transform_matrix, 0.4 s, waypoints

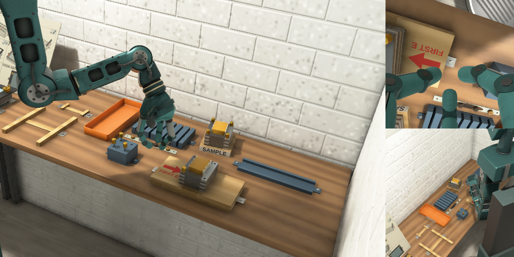R 375 -134 123, 3 1 -100, -28 96 0, 23, tips 0 -20 152, 17 10 153, -17 10 152. Base. Camera -199 -975 794, 55 66 -52, 80 -59 9
matrix: -0.961 -0.276 0.027 0.375 -0.276 0.961 0.011 -0.134 -0.029 0.003 -1.000 0.123; gripper: 0.023; thumb: 0.000 -0.020 0.152; index: 0.017 0.010 0.153; middle: -0.017 0.010 0.152
base: 0.000 0.000 0.000

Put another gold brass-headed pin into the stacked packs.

matrix: -0.950 -0.312 0.000 0.333 -0.312 0.950 0.002 -0.029 -0.001 0.002 -1.000 0.105; thumb: 0.000 -0.021 0.152; index: 0.018 0.010 0.153
